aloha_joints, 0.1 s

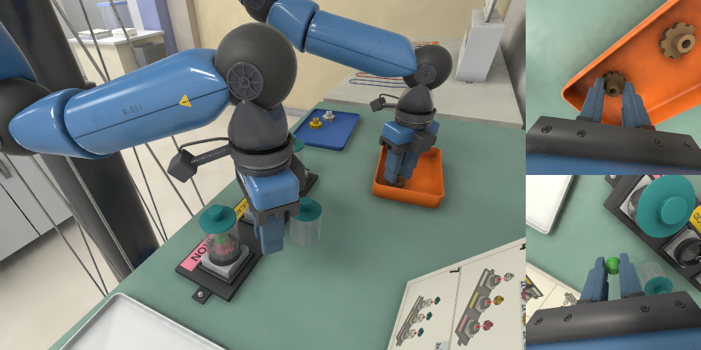R joints -10 6 101 0 -107 -32, 461 -148 111, 0 0 -100, -67 75 0, 20. L joints -4 39 36 0 -75 -46, 631 179 33, 0 0 -100, 77 64 0, 28. Torso joints 831. Base. Camera 574 -387 403, -35 74 -58, 92 39 -7
[-0.067, 0.681, 0.622, -0.001, -1.307, -0.809, 0.30, -0.176, 0.099, 1.768, 0.000, -1.871, -0.553, 0.21, 0.831, 0.000, 0.000, 0.000]

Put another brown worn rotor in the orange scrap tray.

[-0.068, 0.669, 0.653, -0.001, -1.327, -0.809, 0.30, -0.176, 0.099, 1.769, 0.000, -1.871, -0.553, 0.00, 0.831, 0.000, 0.000, 0.000]
